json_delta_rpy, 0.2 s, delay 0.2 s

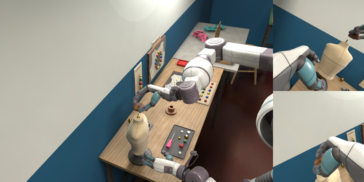R 649 234 1161, 44 69 -57, 88 -45 14, 37, tips 23 29 153, 33 80 154, 9 93 155. L 521 285 931, 73 -54 -42, -64 -75 -15, 71, tips 21 -12 153, 30 -104 155, 6 -104 154. Base. Camera 127 926 1919, 48 -63 -61, -81 -59 -4

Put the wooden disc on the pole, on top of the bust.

{"right": {"position": {"x": -0.8, "y": 0.5, "z": -12.4}, "rotation": {"roll": 0.0, "pitch": 0.0, "yaw": -0.5}, "grip": 0.21, "thumb": {"thumb_x": 0.4, "thumb_y": -5.4, "thumb_z": 1.0}, "index": {"index_x": 1.0, "index_y": 2.4, "index_z": 0.9}, "middle": {"middle_x": 0.1, "middle_y": 1.9, "middle_z": 0.9}}}
